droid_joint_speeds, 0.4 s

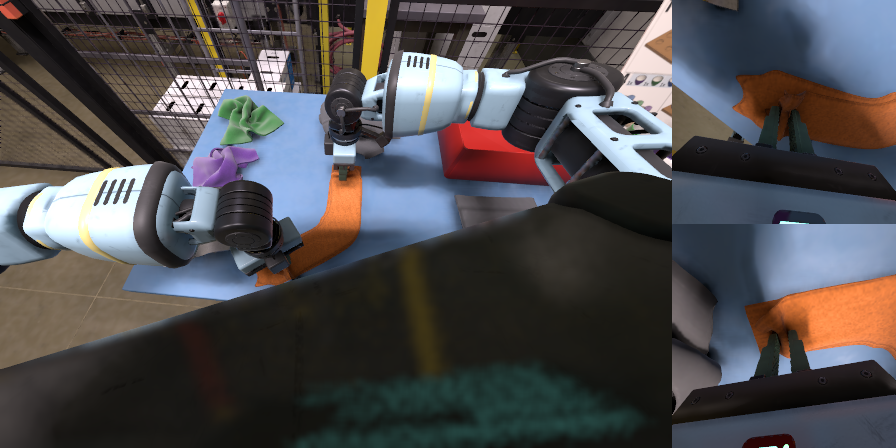R joints 107 31 -94 89 -98 81 -13, 543 -152 22, 0 1 -100, -95 32 1, 15. L joints 108 23 -102 122 75 -81 116, 348 51 21, 0 -1 -100, 25 -97 1, 15. Torso joints 404. Base. Head -17 63. Camera 175 -19 489, 43 -13 -89, -30 -95 0

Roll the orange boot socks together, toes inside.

[0.01, -0.01, 0.01, -0.06, 0.01, 0.00, -0.05, 0.72, 0.04, 0.04, -0.04, 0.04, 0.01, 0.03, 0.00, 0.72, -0.001, 0.000, 0.000, 0.000, 0.00, 0.00]
